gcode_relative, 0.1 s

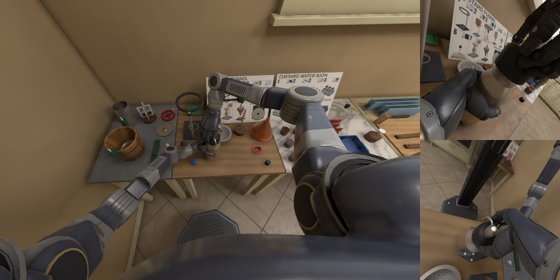R 477 -117 218, 0 -1 -100, -86 50 -1, 61, tips 16 11 125, 20 87 125, 3 86 125, -13 79 121, -28 81 109. L 469 -128 97, -41 -85 -33, -90 44 -1, 72, tips 15 -8 124, 20 -100 126, 4 -90 126, -13 -93 122, -28 -94 107. Base. Head -13 57. Camera 103 -16 769, 53 -12 -84, -22 -98 0

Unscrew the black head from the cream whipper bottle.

T1 G91 G1 X0.3 Y-0.9 Z7.0 A0.0 B0.0 C0.0 S45.9
T1 M100 (thumb) -1.5 -0.1 0.0
T2 G91 G1 X0.0 Y0.0 Z0.0 A0.0 B0.0 C0.0 S56.5
